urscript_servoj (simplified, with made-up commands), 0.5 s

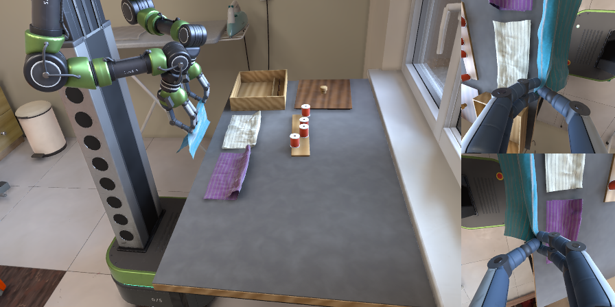R joints -33 -28 116 12 -107 31, 245 -113 144, 29 2 -96, 95 6 29, 0, tips 0 -6 144, 12 6 146, -12 4 146. L joints -37 -28 116 15 -105 42, 234 102 144, 29 1 -96, -95 -5 -29, 0, tips 0 8 144, 12 -5 147, -12 -4 146. Torso joints 757. Base. Camera 639 -1111 729, -22 81 -55, 98 19 -11
right: servoj([-0.5800, -0.4865, 2.0175, 0.2035, -1.8761, 0.5466])
right: rq_move(255)
right: set_thumb([0.000, -0.006, 0.144])
right: set_index([0.012, 0.006, 0.146])
right: set_middle([-0.012, 0.004, 0.146])
left: servoj([-0.6499, -0.4967, 2.0225, 0.2649, -1.8269, 0.7311])
left: rq_move(255)
left: set_thumb([0.000, 0.008, 0.144])
left: set_index([0.012, -0.005, 0.147])
left: set_middle([-0.012, -0.004, 0.146])
set_torso([0.757])
set_base([0.000, 0.000, 0.0000])

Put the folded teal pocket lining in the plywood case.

right: servoj([-0.5795, -0.4862, 2.0171, 0.2027, -1.8765, 0.5462])
right: rq_move(254)
right: set_thumb([0.000, 0.012, 0.134])
right: set_index([0.012, -0.010, 0.138])
right: set_middle([-0.012, -0.012, 0.138])
left: set_thumb([0.000, -0.011, 0.134])
left: set_index([0.012, 0.012, 0.138])
left: set_middle([-0.012, 0.013, 0.138])
set_base([0.002, 0.154, -0.0017])
